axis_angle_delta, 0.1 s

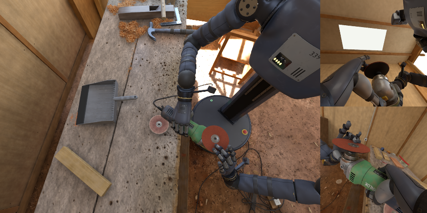R 466 -77 122, 8 40 -91, 84 47 28, 27, tips 23 26 122, 20 74 124, 4 61 123, -12 66 121, -27 69 109. L 442 42 177, 3 -98 20, -6 -21 -98, 96, tips 15 16 121, 24 -132 108, 6 -88 125, -11 -89 122, -37 -121 88. Camera 659 -17 793, -23 -31 -92, -77 63 -1

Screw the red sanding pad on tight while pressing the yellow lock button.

right position: 0.4 0.2 0.9; rotation: 0.43 -0.12 0.89 4.6; gripper: 1.2; thumb: 0.0 4.6 -2.4; index: 0.0 -3.2 -1.0; middle: 0.1 -0.6 -0.3; ring: 0.0 -0.4 -0.1; little: 0.0 -0.1 0.0
left position: 0.5 -0.5 -0.1; rotation: 0.00 0.06 -1.00 17.8; thumb: -0.4 -0.9 0.2; index: 0.0 0.0 0.0; middle: 0.0 1.4 -0.2; ring: 0.1 1.2 -0.1; little: 0.0 0.0 0.0
